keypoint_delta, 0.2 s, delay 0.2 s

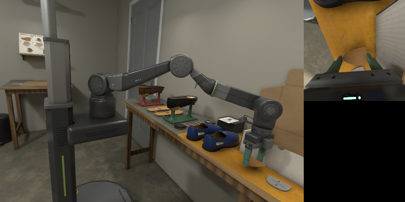R 442 355 561, 0 100 0, 92 0 39, 76. Base. Camera 394, 2 24 97, 100 -8 0

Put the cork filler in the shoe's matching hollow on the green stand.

R493439529497501525502501474
